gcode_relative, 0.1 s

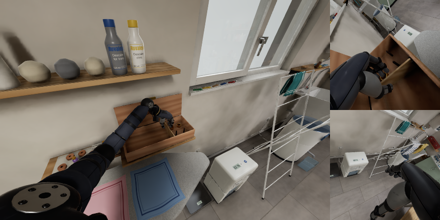R 335 -511 1442, 0 0 -100, 100 0 0, 96, tips 15 -12 123, 21 106 124, 4 106 125, -13 107 122, -28 104 102. L 632 267 1074, 8 0 -100, -70 71 -5, 26, tips 15 -27 125, 22 -70 126, 4 -66 125, -12 -67 121, -27 -69 109. Base. Head 26 34. Camera 131 39 1581, 74 36 -56, 44 -90 0

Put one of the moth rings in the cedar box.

T2 G91 G1 X-4.1 Y1.4 Z4.4 A-0.1 B0.2 C1.8 S31.8
T2 M100 (thumb) 0.0 1.1 0.0
T2 M100 (middle) 0.0 -1.6 0.0
T2 M100 (ring) 0.0 -1.4 0.0
T2 M100 (little) 0.0 -1.4 0.0
